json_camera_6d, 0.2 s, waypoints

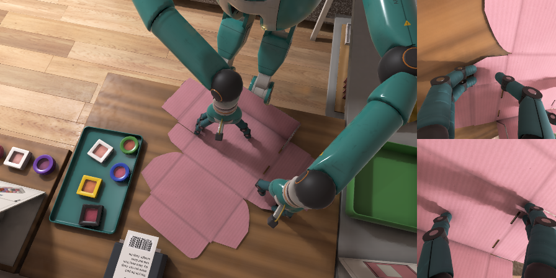R 42 -22 879, 1 40 92, -99 -14 7, 126, tips 0 -73 146, 12 74 147, -12 74 147. L 161 155 788, -16 26 95, -77 -64 4, 33, tips 0 24 146, 12 -26 148, -12 -26 148. Base. Camera 817, -1 -39 -92
{"right": {"position": [0.042, -0.022, 0.879], "rotation": [-0.155, 0.905, -0.396, -0.988, -0.137, 0.072], "gripper": 0.126, "thumb": [0.000, -0.073, 0.146], "index": [0.012, 0.074, 0.147], "middle": [-0.012, 0.074, 0.147]}, "left": {"position": [0.161, 0.155, 0.788], "rotation": [-0.616, 0.728, -0.301, -0.771, -0.635, 0.041], "gripper": 0.033, "thumb": [0.000, 0.024, 0.146], "index": [0.012, -0.026, 0.148], "middle": [-0.012, -0.026, 0.148]}, "base": [0.000, 0.000, 0.000]}

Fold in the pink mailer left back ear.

{"right": {"position": [0.041, -0.018, 0.893], "rotation": [-0.152, 0.907, -0.394, -0.988, -0.138, 0.064], "gripper": 0.126, "thumb": [0.000, -0.076, 0.146], "index": [0.012, 0.072, 0.148], "middle": [-0.012, 0.075, 0.146]}, "left": {"position": [0.155, 0.152, 0.791], "rotation": [-0.619, 0.728, -0.296, -0.767, -0.641, 0.027], "gripper": 0.017, "thumb": [0.000, 0.025, 0.145], "index": [0.012, -0.013, 0.144], "middle": [-0.012, -0.013, 0.144]}, "base": [0.000, 0.000, 0.000]}
